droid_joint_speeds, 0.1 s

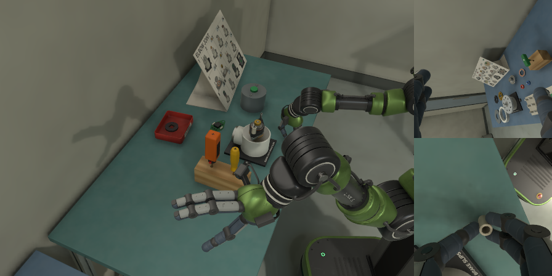R joints 11 -16 101 -24 -57 -135, 378 -309 848, -6 6 -100, -67 73 9, 5, tips 0 -12 144, 12 12 146, -12 9 146. L joints 15 30 110 0 -108 0, 717 391 1312, 92 25 -32, -31 -8 -95, 126, tips 0 75 145, 12 -74 147, -12 -74 147. Torso joints 777. Base. Camera 696 751 1888, 1 -72 -70, -100 -1 0

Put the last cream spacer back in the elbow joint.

[-0.03, -0.03, 0.46, 0.08, -0.41, -0.17, 1.00, 0.000, 0.000, 0.000, 0.000, 0.000, 0.000, 0.000, 0.000, 0.000, 0.00, 0.00, 0.00, 0.00, 0.00, 0.00, 0.00, 0.000, 0.000, 0.000, 0.000, 0.000, 0.000, 0.000, 0.000, 0.000, 0.000, 0.000, 0.000, 0.00]
